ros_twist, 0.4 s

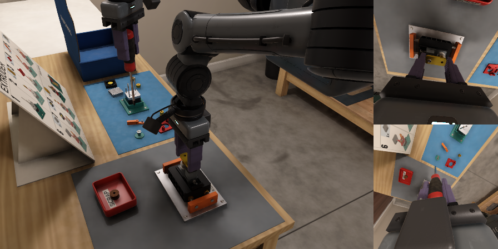R 454 -180 271, -1 1 -100, -79 -61 0, 30. L 410 48 98, 0 0 -100, 1 -100 0, 47. Base. Camera 657 525 595, -36 -71 -60, -89 45 0

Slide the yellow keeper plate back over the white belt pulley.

right_twist: {linear: {x: 0.000, y: 0.000, z: 0.000}, angular: {x: 0.00, y: 0.00, z: 0.00}}
right_gripper: {position: 0.000}
left_twist: {linear: {x: 0.000, y: 0.000, z: -0.016}, angular: {x: 0.00, y: 0.00, z: 0.00}}
left_gripper: {position: 0.037}
cmd_vel: {linear: {x: 0.000, y: 0.000}, angular: {z: 0.000}}
